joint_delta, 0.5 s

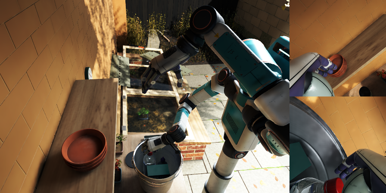R joints 25 30 -62 117 -12 -83 46, 449 -77 244, 25 -29 -92, 95 25 18, 49, tips 15 16 122, 21 81 123, 4 79 123, -12 80 120, -28 81 107. L joints 146 35 -97 91 106 -94 56, 437 108 854, 0 0 -100, -100 0 0, 93, tips 15 10 122, 21 -103 119, 4 -105 123, -13 -106 119, -28 -102 98. Torso joints 737. Camera 534 609 1205, -7 -78 -62, -100 9 0

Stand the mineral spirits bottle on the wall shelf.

R499500500497499503501487t500499500i500484500m500488500r500484500l500485501 L500500500499500500499500
